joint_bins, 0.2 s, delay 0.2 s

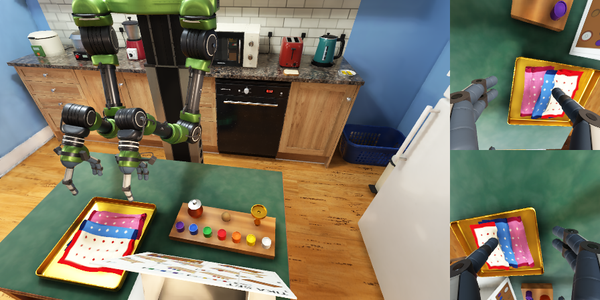R joints -17 17 118 -16 -91 -163, 572 -108 951, 10 0 -100, -99 11 -10, 89, tips 0 -53 146, 12 52 147, -12 52 147. L joints -20 17 117 -16 -91 -163, 571 85 951, 10 0 -100, 99 7 10, 89, tips 0 53 146, 12 -52 147, -12 -52 147. Torso joints 562. Base. Camera 1037 466 1534, -77 -11 -63, -14 99 0

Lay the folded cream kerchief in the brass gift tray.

127 121 141 125 124 128 209 128 126 128 128 130 128 128 130 128 127 121 142 127 125 127 209 128 130 128 128 126 128 128 126 128 128 128 128 128
